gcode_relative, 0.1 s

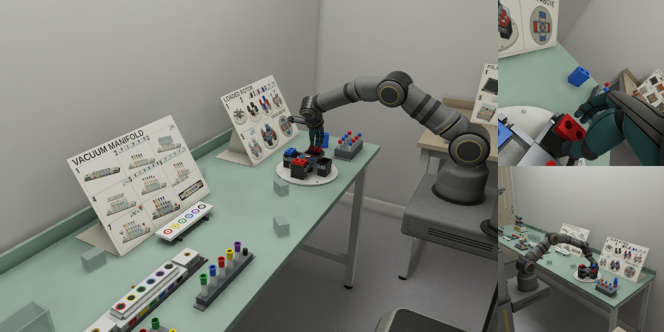R 588 -141 885, 2 -1 -100, -3 -100 0, 38, tips 12 14 105, 20 65 106, 6 64 105. Base. Camera 4 1267 1523, 48 -76 -43, -85 -53 -1

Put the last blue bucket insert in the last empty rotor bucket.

G91 G1 X2.5 Y-7.3 Z8.9 A0.0 B0.0 C2.1 S38.1
